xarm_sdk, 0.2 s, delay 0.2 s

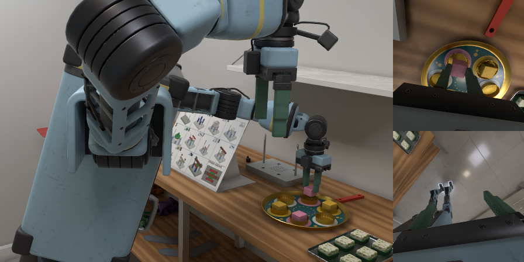R 290 -320 441, 0 0 -100, 0 -100 0, 110. L 617 311 59, 0 0 -100, 50 -87 0, 33. Base. Camera 107 -999 603, 9 96 -25, 100 -9 2
right.set_servo_cartesian([289.7, -320.3, 441.5, -179.9, -0.1, 0.0])
right.set_gripper_position(850)
left.set_servo_cartesian([617.2, 311.1, 58.7, 179.9, 0.1, 29.8])
left.set_gripper_position(255)
base.move(0.0, 0.0, 0.0)

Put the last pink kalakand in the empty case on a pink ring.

right.set_servo_cartesian([289.7, -320.2, 441.5, -179.9, -0.1, 0.0])
left.set_servo_cartesian([615.5, 312.5, 37.2, 179.5, 0.3, 29.8])
left.set_gripper_position(247)
base.move(0.0, 0.1, 0.0)
